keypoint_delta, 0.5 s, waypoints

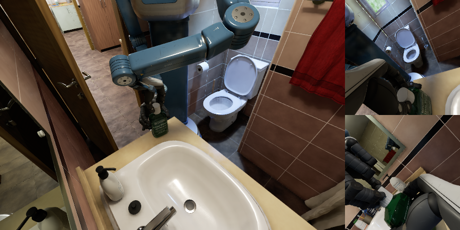R -112 579 598, 47 8 -88, -88 1 -47, 88, tips 21 9 177, 29 120 179, 5 115 179, -18 117 173, -40 146 146. L -110 492 602, -1 100 1, -50 0 -87, 31, tips 22 -39 176, 33 -91 178, 8 -91 177, -15 -61 79, -31 -59 72. Camera 699, -4 68 73, 100 5 0

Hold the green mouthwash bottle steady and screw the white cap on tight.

R499500500488500493514501507t498520499i500500500m501485497r500498500l500499500 L497501499496500531514500464t499479494i498511497m500509497r500500500l501500500
